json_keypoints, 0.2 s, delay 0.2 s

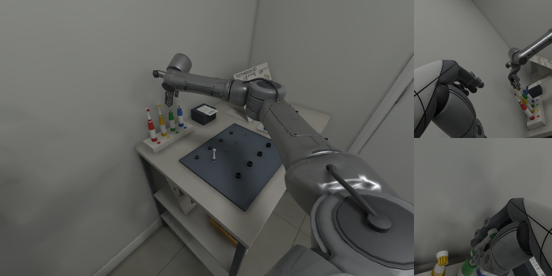R 872 -292 197, 10 22 -97, 93 -37 1, 0, tips 17 41 133, 29 60 136, 6 54 133, -11 46 60. L 561 226 369, 42 -51 -75, -44 61 -66, 104, tips 9 10 133, 25 -112 135, 6 -113 135, -11 -113 131. Base. Head -32 37. Camera 130 -46 558, 67 -42 -61, -53 -85 0
{"right": {"points": [859.5, -318.0, 313.4, 862.5, -288.3, 196.7, 881.1, -295.7, 197.0], "thumb": [17.0, 40.8, 133.1], "index": [29.0, 59.9, 136.2], "middle": [6.4, 54.1, 133.2], "ring": [-10.7, 46.4, 60.0]}, "left": {"points": [511.1, 287.0, 459.3, 534.1, 263.8, 328.3, 588.3, 188.0, 409.7], "thumb": [8.8, 10.0, 133.1], "index": [24.9, -112.4, 134.9], "middle": [6.5, -112.6, 135.3], "ring": [-11.4, -113.2, 131.3]}, "base": [0.0, 0.0, 0.000], "head": [-0.560, 0.647]}

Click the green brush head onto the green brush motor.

{"right": {"points": [859.0, -317.9, 306.3, 862.7, -288.6, 189.6, 881.2, -296.2, 189.9], "thumb": [16.0, 52.8, 129.1], "index": [22.0, 44.9, 129.2], "middle": [7.2, 56.5, 135.2], "ring": [-10.7, 45.5, 60.6]}, "left": {"points": [511.0, 286.6, 459.5, 534.1, 263.4, 328.5, 588.3, 187.7, 409.9], "thumb": [8.8, 9.9, 133.1], "index": [24.9, -112.5, 134.8]}, "head": [-0.559, 0.647]}
